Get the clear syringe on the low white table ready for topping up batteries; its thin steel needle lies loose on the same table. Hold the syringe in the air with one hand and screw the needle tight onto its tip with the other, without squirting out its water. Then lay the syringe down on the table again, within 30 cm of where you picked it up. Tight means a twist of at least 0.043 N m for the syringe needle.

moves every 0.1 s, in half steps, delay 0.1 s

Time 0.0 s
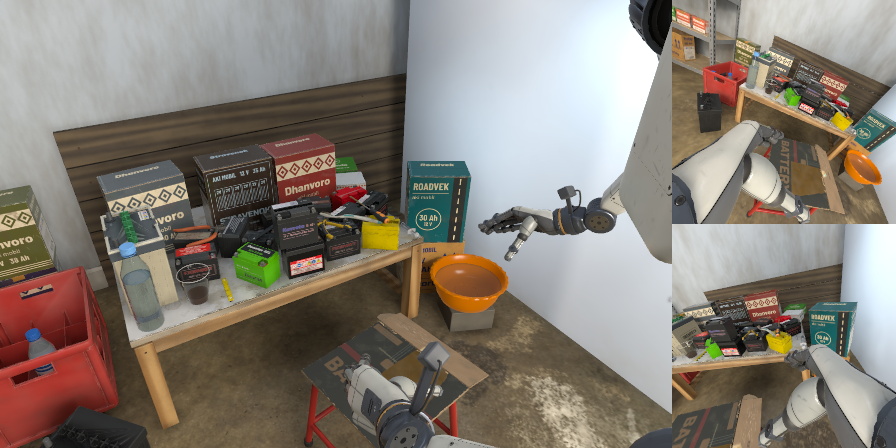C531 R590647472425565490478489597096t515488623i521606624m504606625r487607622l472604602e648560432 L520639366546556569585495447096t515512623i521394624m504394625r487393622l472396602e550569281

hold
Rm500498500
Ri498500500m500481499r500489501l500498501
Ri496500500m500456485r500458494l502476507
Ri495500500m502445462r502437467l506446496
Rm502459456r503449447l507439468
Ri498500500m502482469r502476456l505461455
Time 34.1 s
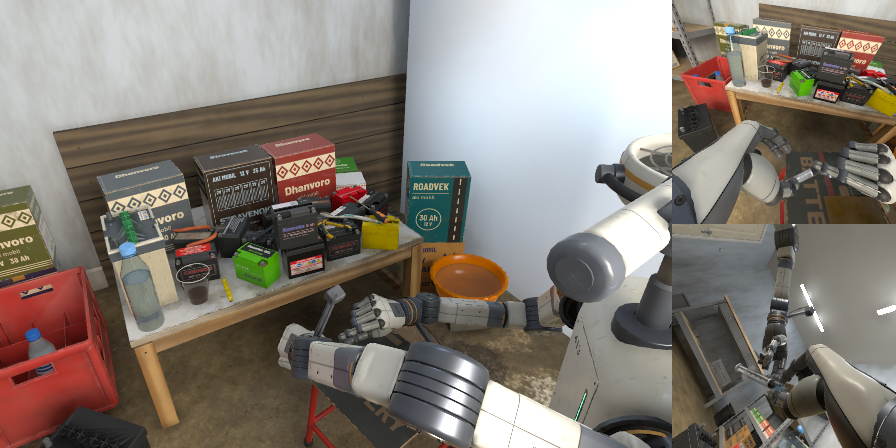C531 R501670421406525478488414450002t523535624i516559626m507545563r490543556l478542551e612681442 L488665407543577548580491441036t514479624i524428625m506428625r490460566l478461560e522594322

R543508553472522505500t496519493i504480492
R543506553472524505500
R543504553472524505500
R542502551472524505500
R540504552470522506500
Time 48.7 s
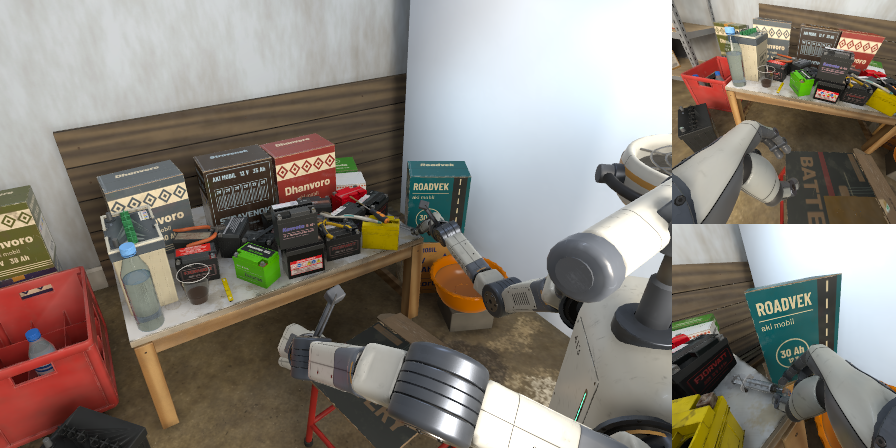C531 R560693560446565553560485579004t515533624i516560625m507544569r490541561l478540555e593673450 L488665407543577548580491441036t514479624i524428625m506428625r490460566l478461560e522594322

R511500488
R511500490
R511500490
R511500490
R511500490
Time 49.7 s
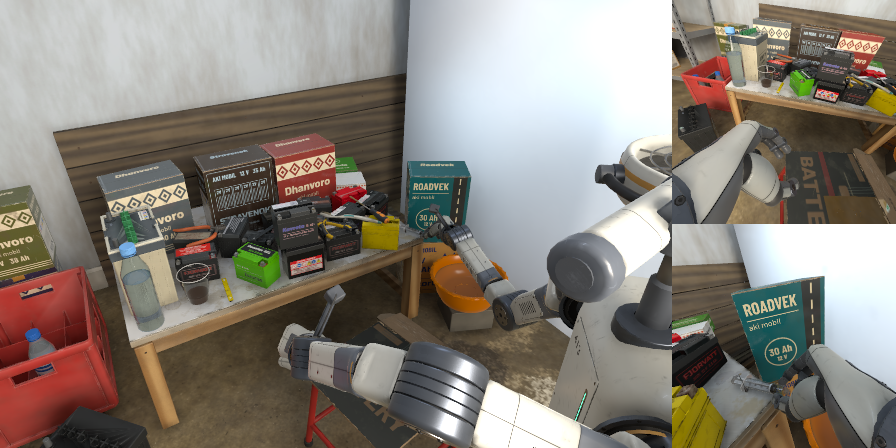C531 R567693554446565553560485579004t515533624i516560625m507544569r490541561l478540555e598679445 L488665407543577548580491441036t514479624i524428625m506428625r490460566l478461560e522594322

R507500496
R505500496
hold
hold
R499500503
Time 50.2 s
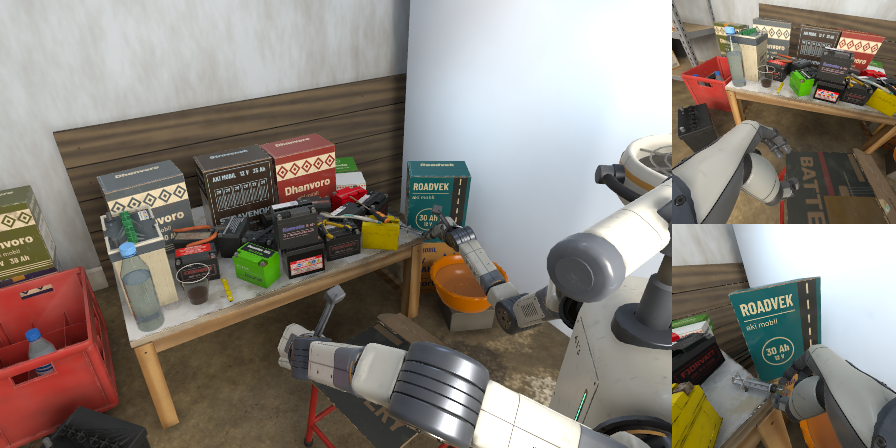C531 R568693553446565553560485579004t515533624i516560625m507544569r490541561l478540555e599680444 L489665407543577548580491441036t514479624i524428625m506428625r490460566l478461560e522594322

R498500507
R499498509
R499498511
R499500511
hold
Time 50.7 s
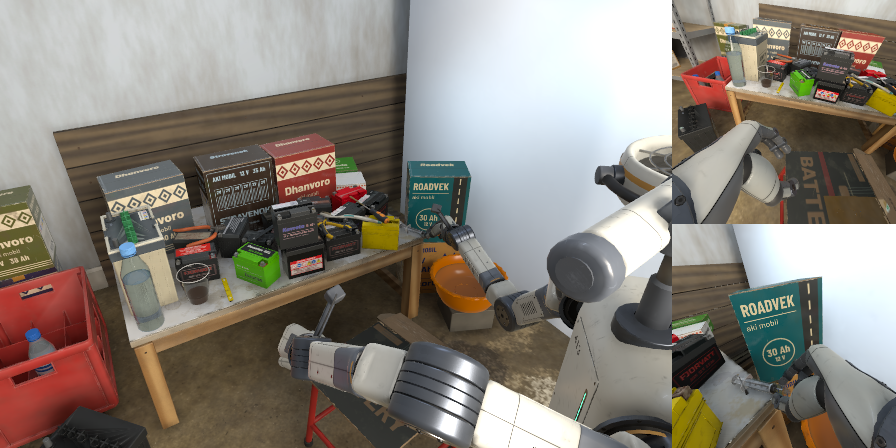C531 R568693554446565553560485579004t515533624i516560625m507544569r490541561l478540555e599679445 L489665407543577548580491441036t514479624i524428625m506428625r490460566l478461560e522594322

hold
hold
R502500506
R504500511
R504496513
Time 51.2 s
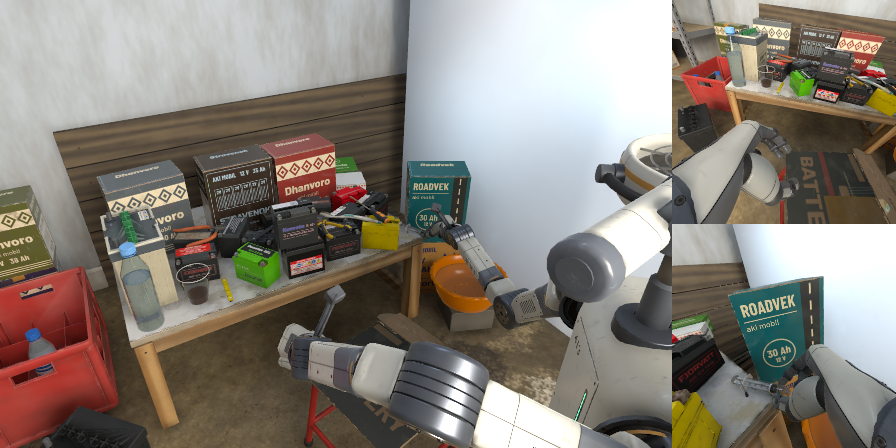C531 R568693556446565553560485579004t515533624i516560625m507544569r490541561l478540555e599678446 L488665407543577548580491441036t514479624i524428625m506428625r490460566l478461560e522594322

R504494513
R506488511
R504484507
R504480505
R503480503
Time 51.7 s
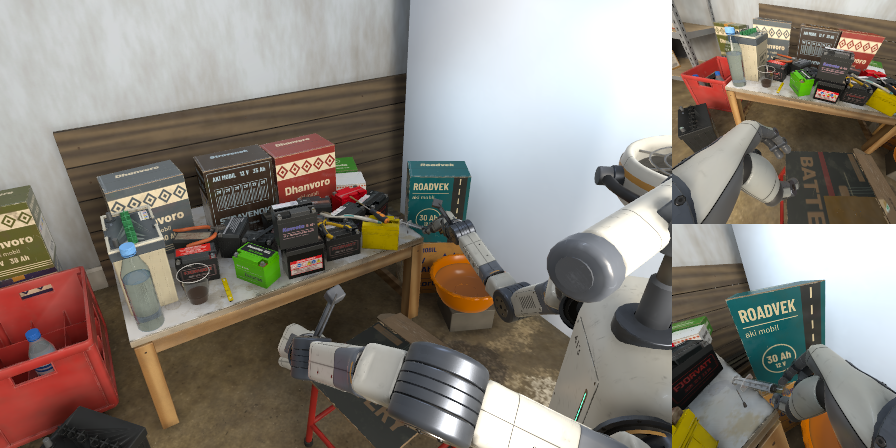C531 R569690559446565553560485579004t515533624i516560625m507544569r490541561l478540555e599675449 L489665407543577548580491441036t514479624i524428625m506428625r490460566l478461560e522594322

R503488501
hold
hold
R511492494
R522486489
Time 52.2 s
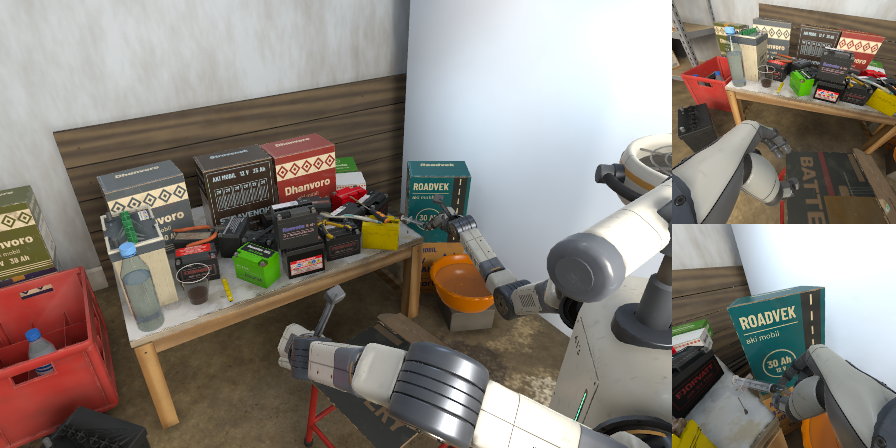C531 R570688559446565553560485579004t515533624i516560625m507544569r490541561l478540555e599675450 L488665407543577548580491441036t514479624i524428625m506428625r490460566l478461560e522594322

R530480484
R537476479
R545472471
R550474460e544520475
R556476446
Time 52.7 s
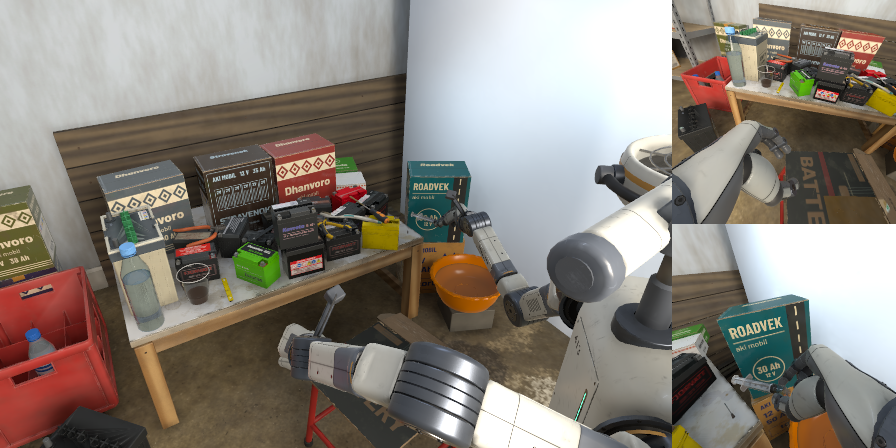C531 R579682554446565553560485579004t515533624i516560625m507544569r490541561l478540555e606678446 L488665407543577548580491441036t514479624i524428625m506428625r490460566l478461560e522594322

R559478435500498500500t501506498m500500499
R554480419506494498500r500500499
R537484412512488498500t502507498i501494499m500500498r500501498l500500499
R507494418518482498500t502507498i501493498m500500497l500501498
R483500428525476498500t501508498i501492498r500501498
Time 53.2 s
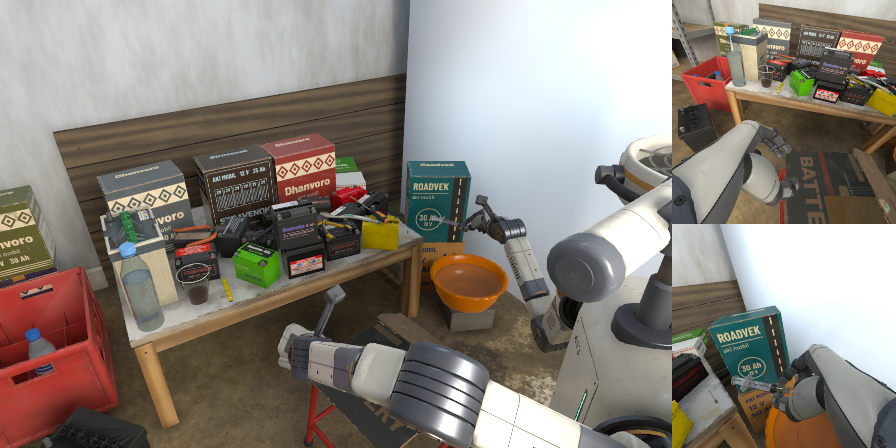C531 R592676535445563554556481580004t516534624i515561625m507544568r490541560l478540555e618686432 L488665407543577548580491441036t514479624i524428625m506428625r490460566l478461560e522594322

R467502437527476498500m500500497r500501498l500501498
R460502442528476497500r500501498
R457504445528474497500t500507498i501493498
R457504447527474498500i501492498
R456504449527476498500t501508498l501500499
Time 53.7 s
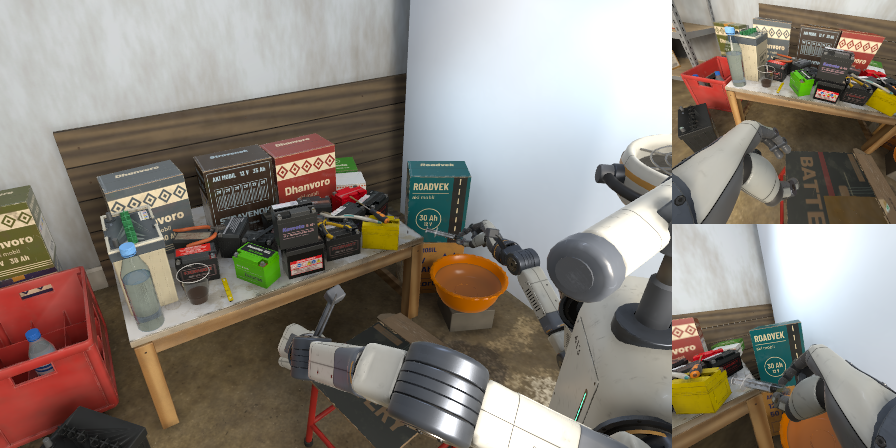C531 R584676518435552555537458583003t516534624i515560626m507545564r490543557l478542552e626691412 L489665407543577548580491441036t514479624i524428625m506428625r490460566l478461560e522594322

R456504449527474498500m500501499
R458504449527474498500r499500499
R457506447527474498500
R455506447527476498500
R456504449527476498500
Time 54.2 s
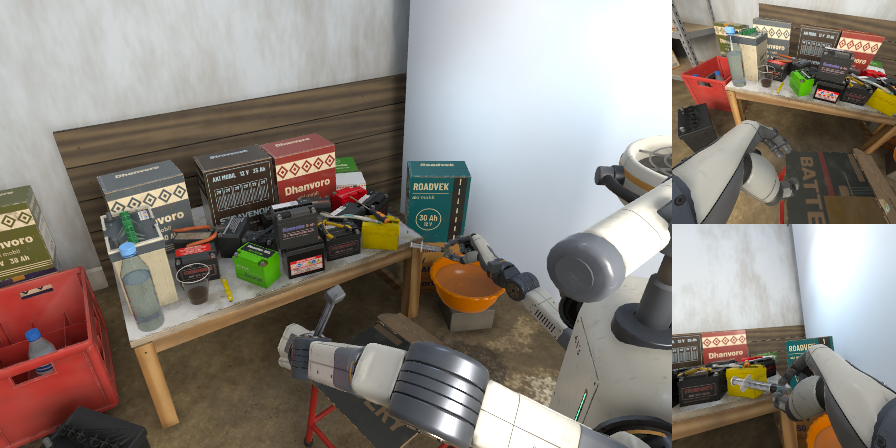C531 R571676503424540551517437576004t516534624i515560626m507545563r490543556l478542551e637687404 L489665407543577548580491441036t514479624i524428625m506428625r490460566l478461560e522594322

R456502449528474497500
R459502450528474495500
R458504449526474496500
R456504449527474498500t500506498
R457502451527476498500t500505499i501493498m500499501r500500501l500500501
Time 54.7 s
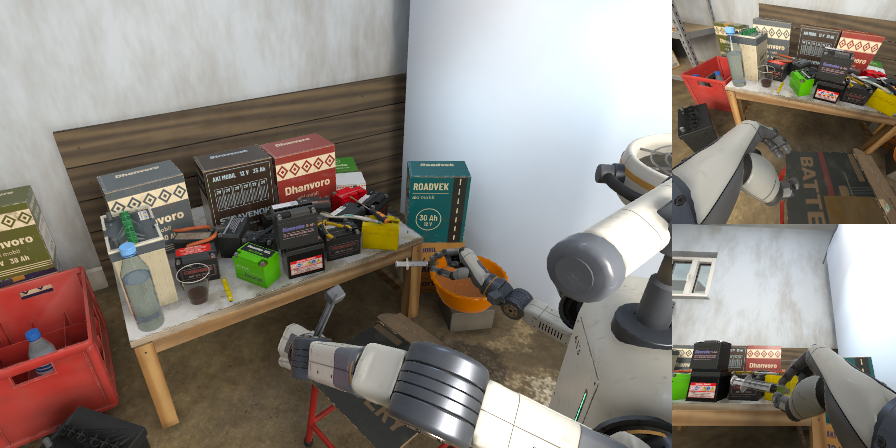C531 R559677489415531541499419559004t516534624i515560626m507545563r489543556l478542551e646681407 L489665407543577548580491441036t514479624i524428625m506428625r490460566l478461560e522594322

R456502449528476497500t500504499i501494498e502494527
R456502449528474497500t500504499i500496499m499499503r500499502l501499502e499496528
R457502451527474498500r500499502l501499502e498496532
R457502451526476496500m500500503r500499502l501499502
R457502451526476496500t501504499m500500502r500500502
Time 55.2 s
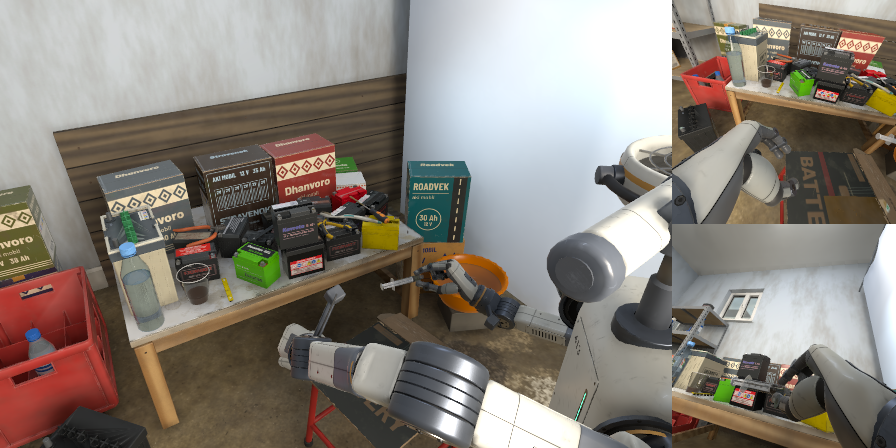C531 R547677475407524528486407534004t515533624i515561626m506544565r490542558l479541553e647679415 L488665407543577548580491441036t514479624i524428625m506428625r490460566l478461560e522594322

R457502451527476498500
R457502451528474497500
R457502451528474495500
R456500449528476495500
R457500451526476496500
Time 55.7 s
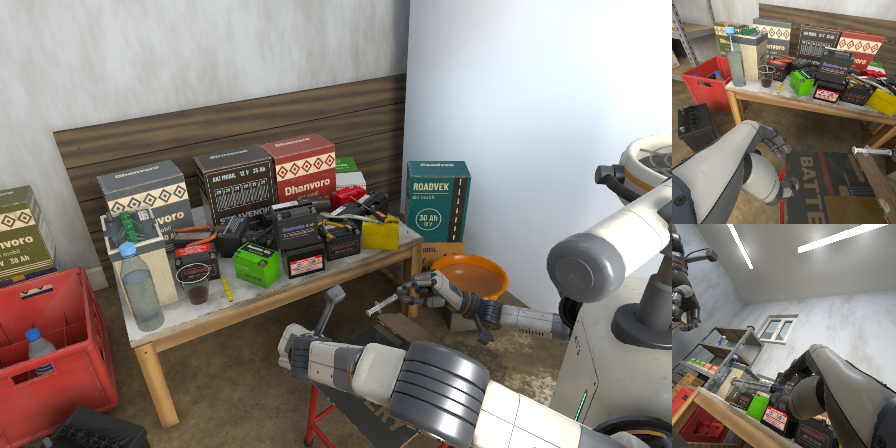C531 R535677461403523513478403505004t516534624i515561626m506544567r490542560l479540554e643678425 L489665407543577548580491441036t514479624i524428625m506428625r490460566l478461560e522594322

R456500449527474498500
R457502451527476498500
R456502449528476497500
R455500452528476495500
R457500451526476496500t500505499i501494498
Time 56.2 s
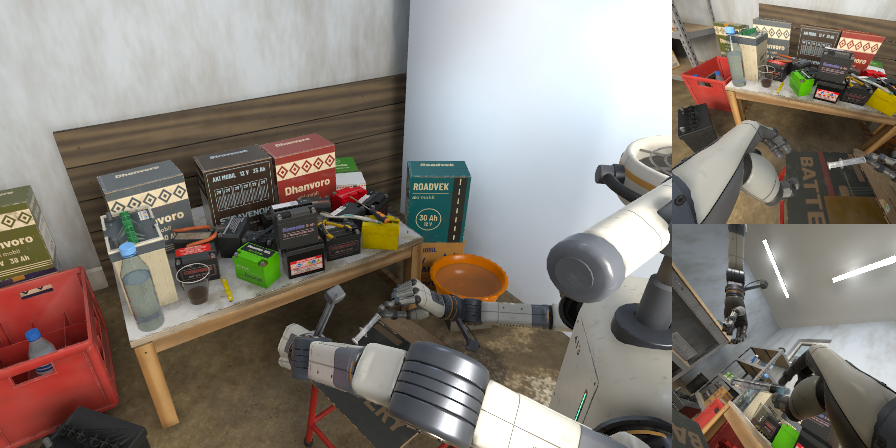C531 R522678446403524497477406475004t516534624i515561626m506544567r490542560l479540554e636677437 L489665407543577548580491441036t514479624i524428625m506428625r490460566l478461560e522594322

R456500449526476496500
R454500450528476495500t500507498i501493498m500500499r500500499l500500499
R455498452526476496500t501508498i501493498m500500498r500500498
R454496450527474498500t501509497i501492497m500500497r500501497l500501498
R453492446527476498500
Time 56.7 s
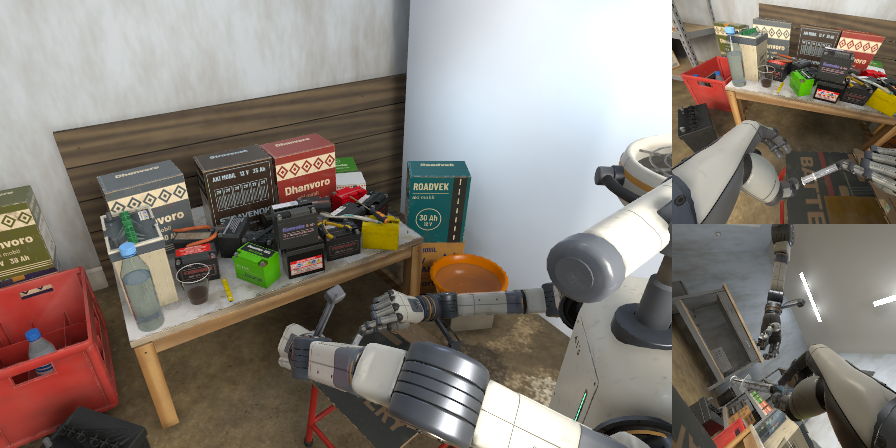C531 R510678432406531483482417448003t515534624i516560626m506544566r490542559l478540554e623673449 L489665407543577548580491441036t514479624i524428625m506428625r490460566l478461560e522594322

R453488448524478496500m500501498r500501498l500501498
R470490468516486497500i501492498
R491496490
Rt501506498i501493498
Rt501503499i501495499m500499501r500500501l501500501
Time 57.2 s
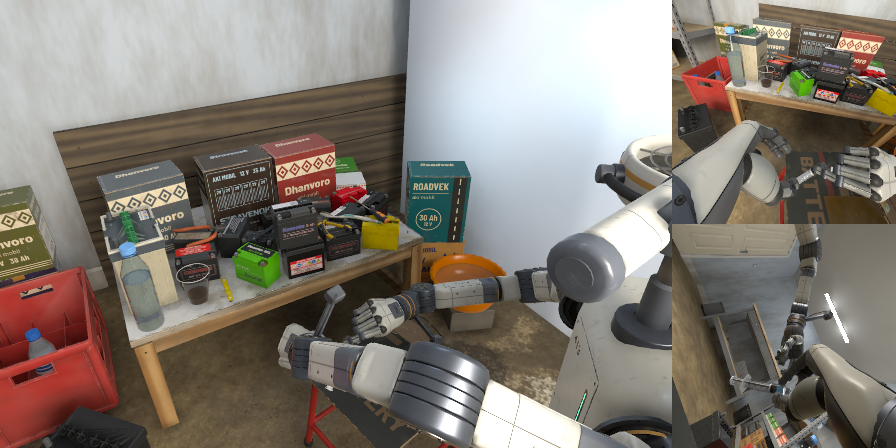C531 R501676422410536474490428432004t516534624i515560626m506545564r490543556l478542551e611669455 L489665407543577548580491441036t514479624i524428625m506428625r490460566l478461560e522594322

R497498497i501496499m500499502r500499502l501499502
R486486483502498499500m500499503r500499503
R474472471506494500500t500504499m500500503l501499502
R470462468
R476460472502498499500
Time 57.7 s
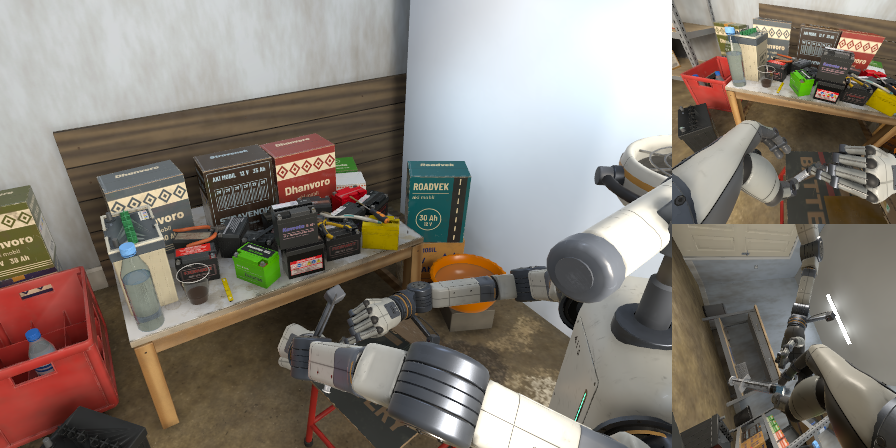C531 R498673419411537473491429430004t516533624i516560626m506544566r490542559l479541553e607668456 L488665407543577548580491441036t514479624i524428625m506428625r490460566l478461560e522594322

R483466480
R487476487
R493488492
hold
hold
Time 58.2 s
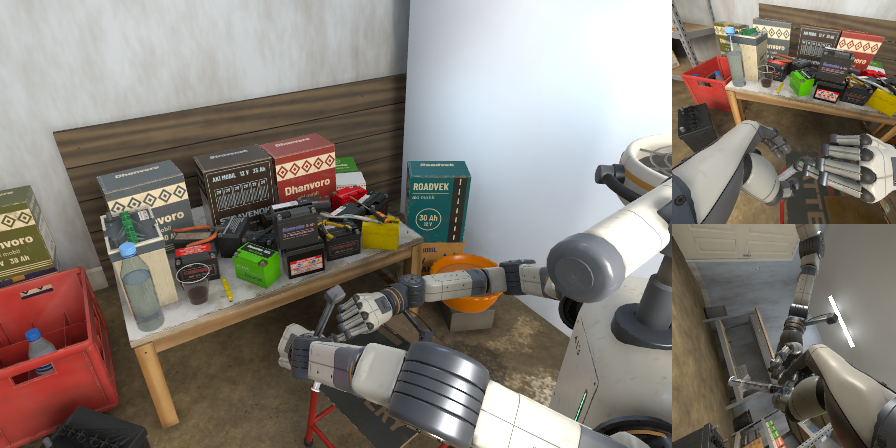C531 R494666414411538473492430429004t516533624i516560626m507544567r490542560l479540554e602665458 L489665407543577548580491441036t514479624i524428625m506428625r490460566l478461560e522594322

hold
R497494499498500501500
R496488495497500503500
R494484494495500504500
R493480492493500504500
R494482494495500504500
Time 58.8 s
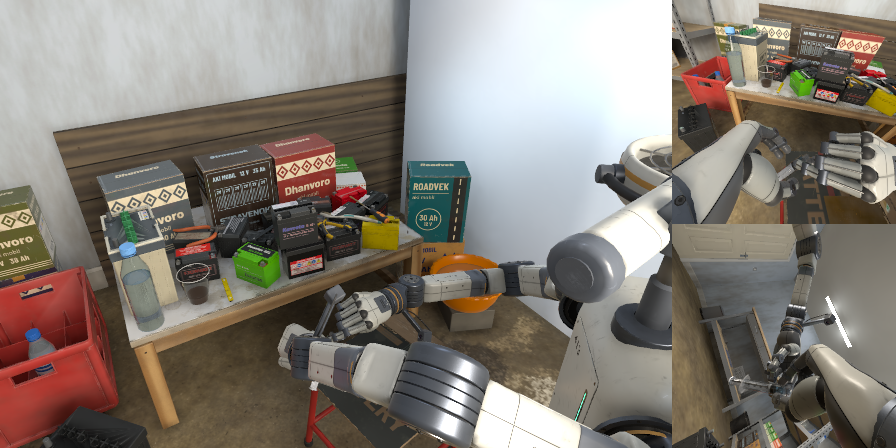C531 R493664413411536472493428431004t516533624i516560626m507544567r490542560l479540554e601666458 L488665407543577548580491441036t514479624i524428625m506428625r490460566l478461560e522594322

R496488495497500503500
R499494496
hold
R500500500
hold
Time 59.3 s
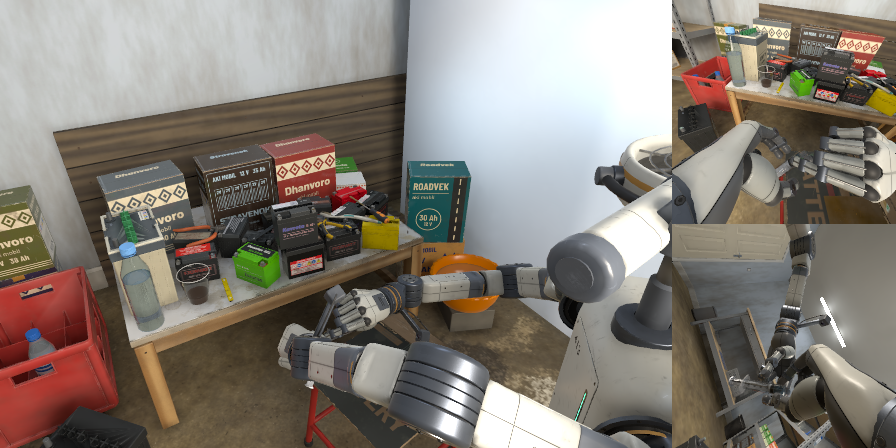C531 R492661411410533471494426433004t516533624i516560626m507544567r490542560l479540554e600666457 L488665407543577548580491441036t514479624i524428625m506428625r490460566l478461560e522594322

hold
Lt501495500i500503500m500504500
Rt502504499m500500501r500499501l500500501
Li500503500m500504500
Lt500496500i500503500m500504500
Li500503500m500504500
Lt500496500i500503500m500504500
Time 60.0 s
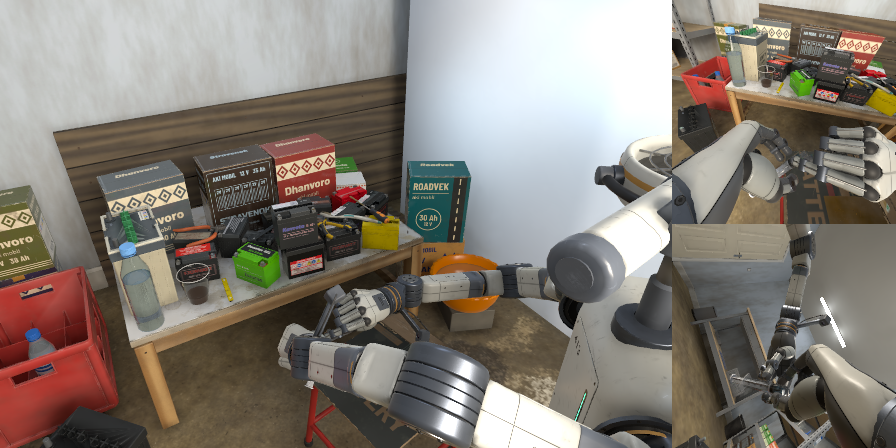C531 R492661411410533471494426433004t517533624i516560626m507544568r490541561l479540555e600666457 L488665407543577548580491441025t515473624i524432625m506434625r490460566l478461560e522594322

Lt500496500i500503500m500504500
Lt500496500i500503500m500504500
Lt500496500i500503500m500504500
Lt500496500i500503500m500504500
Lt500496500i500503500m500504500
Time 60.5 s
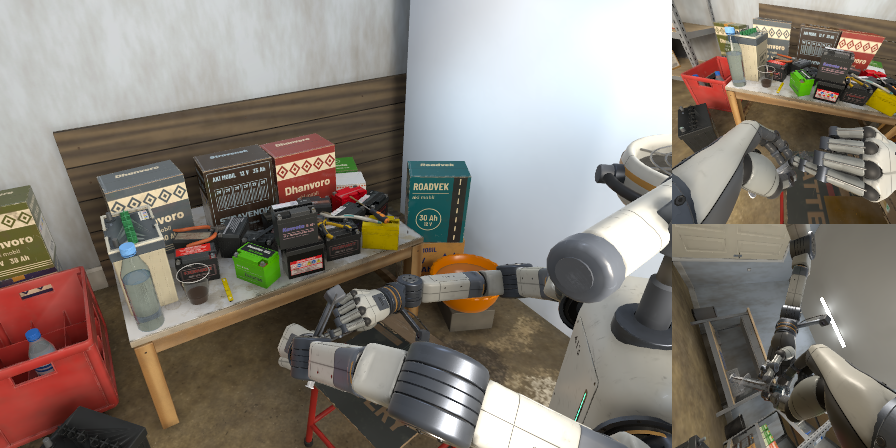C531 R492661411410533471494426433004t517533624i516560626m507544568r490541561l479540555e600666457 L489665407543577548580491441015t515468624i524437625m506439625r490460566l478461560e522594322

Rt499504499 Lt500501500i500503501m500499500
Lt500495499i500501500m500502499l500500499
Lt501485495i499504498m500507497r500499498l501500498
Lt502476491i498509496m499512495r500500497l501500497
Lt502475490i498510496m499512494r500500497
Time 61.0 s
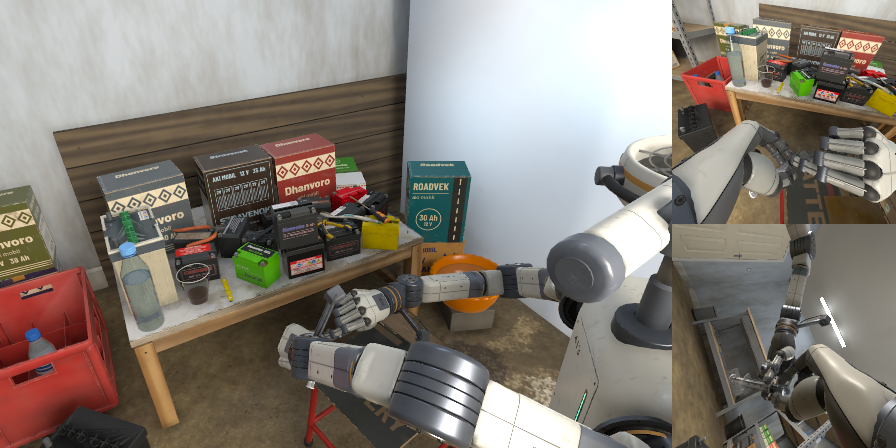C531 R492661411410533471494426433004t516533624i516560626m507544568r490541561l479540555e600666457 L489665407543577548580491441011t515466624i523439625m506440625r490460565l479461559e522594322

Li499511496m499513494r500500497l501500497
Lr500500497
Lr500500497l501499498
Lr500500497l500500498
hold
Rt500502500i500498500 Lr500499497l500500498
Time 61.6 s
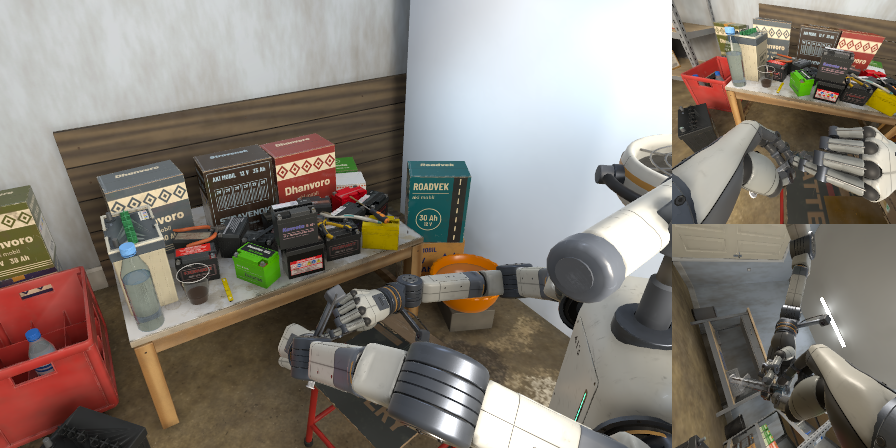C531 R492661411410533471494426433004t516533624i516560626m507544568r490541561l479540555e600666457 L489665407543577548580492441010t515465624i524440625m506441625r490460560l479461554e522594322

Rt501500500i500499500
Rt500498500i500502500
Rt500496500i500504500 Lr499499499l500499499
Rt499493500i499507499m500500502r500500501l500500501
Rt499495500m500499503r500500502l500500502
Rm500499504r500499503 Lr500499499l500499499
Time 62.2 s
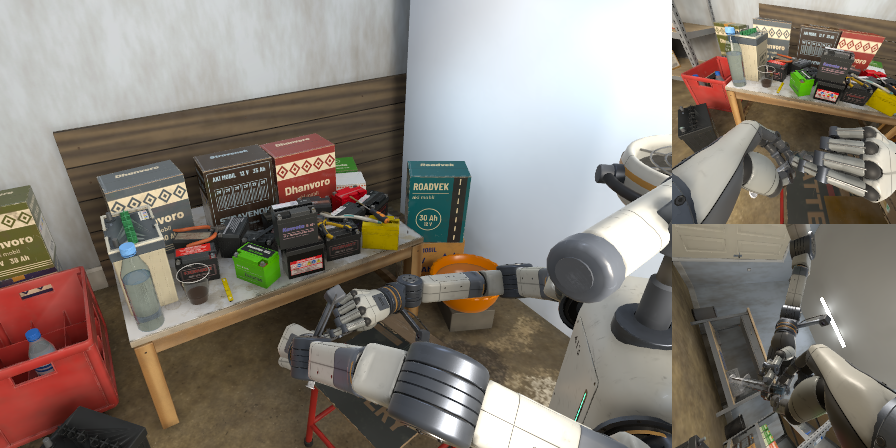C531 R492661411410533471494426433012t516528624i516566626m507544569r490541561l478540555e600666457 L488665407543577548580492441010t515465624i524440625m506441625r490459557l479460552e522594322

Ri500501500m500499503r500499503l500500502
Rm500500502r500500502l500500502
Rm500500502r500500502
Rr500500502
Rl501499501
hold
R513504496t500504500i500496500
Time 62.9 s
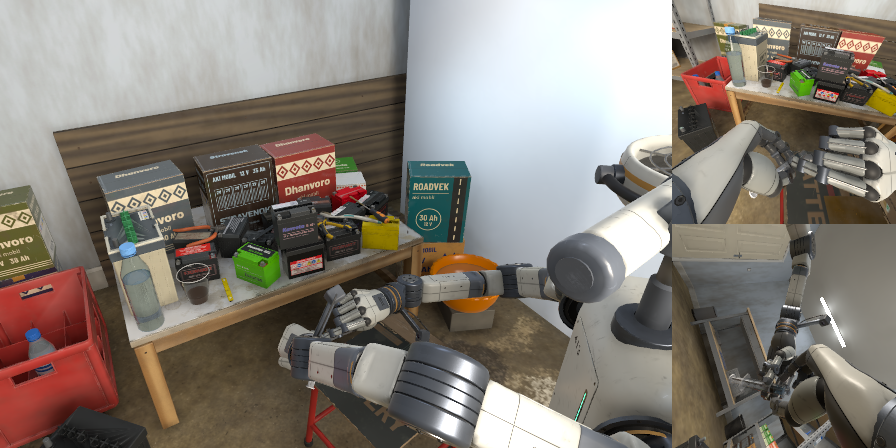C531 R492661411410533471494426433014t515526624i515568625m507543574r490540566l479540559e600666457 L489665407543577548580491441010t515465624i524440625m506441625r490458556l478459551e522594322

R538510488498500501500
R556510503492506501500t500501500i500499500
R561506537481512500500t500505499i500495499m500500499r500500498l500500499
R558502563472518499500t500501500i500498500m499500500r500501500l500500501
R550500576470520499500t500505499i500494499m500500499r500500499l500500499
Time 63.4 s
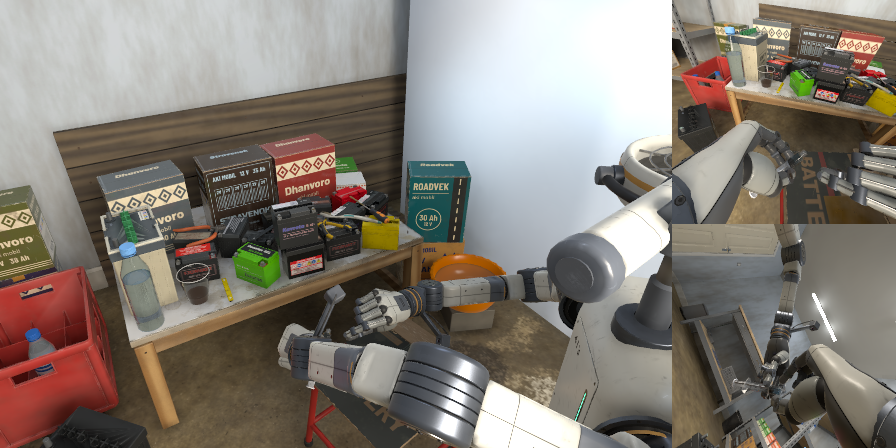C531 R504663416408530473490420441007t515531624i515563625m507543574r490540565l479539559e612668455 L488665407543577548580492441010t515465624i524440625m506441625r490458556l478459551e522594322

R540498577468520500500t500498500i500501500m500500501r500500501l500500501 L500500500502502499500
R536500577468522500500e551522458 L497500499506504500500
R534504571470522499500t500498501 L495500497512506498500
R533506569468522500500 L493498498516508497500
R533506569468522500500 L491498497518510498500
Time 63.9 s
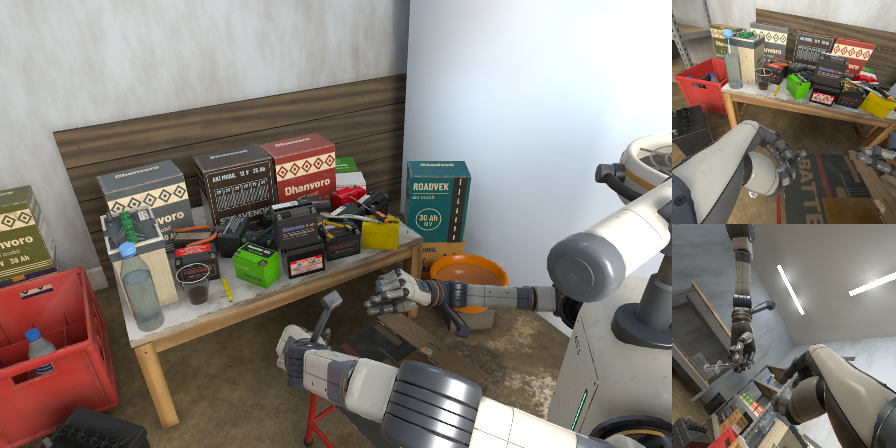C531 R515663436404525484481407469008t515530624i516563625m507543574r490540566l479539560e629673446 L488665407546573551578494438010t515465624i524440625m506441625r490458556l478459551e520597319

R533506567469522502500 L492500496518508498500
R533506567469522502500 L492500496520506498500
R532506565468520500500 L492498496520506498500
R532506565470520499500 L490498495520504498500
R533506567470522499500 L491498497522502497500
